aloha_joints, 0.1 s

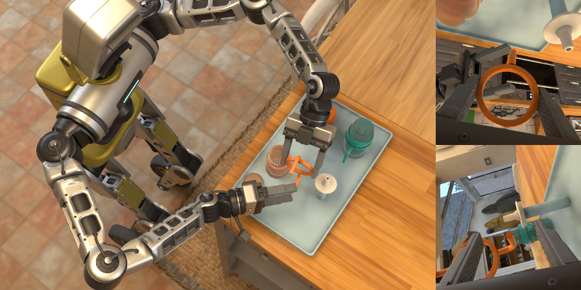R joints 87 41 -109 108 -32 -34 32, 568 -32 128, 79 61 -6, -7 0 -100, 66. L joints 108 24 -104 66 -42 62 118, 568 19 190, 9 -66 -75, 99 -3 14, 71. Torso joints 404. Base. Camera 658 -483 1334, -23 37 -90, 89 45 -5
[1.881, 0.421, -1.810, 1.155, -0.738, 1.075, 2.062, 0.64, 1.524, 0.718, -1.901, 1.885, -0.556, -0.598, 0.556, 0.60, 0.404, 0.000, 0.000, 0.000]

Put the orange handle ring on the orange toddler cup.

[1.895, 0.468, -1.803, 1.175, -0.744, 1.099, 2.019, 0.55, 1.535, 0.830, -1.905, 1.915, -0.659, -0.506, 0.574, 0.60, 0.404, 0.000, 0.000, 0.000]
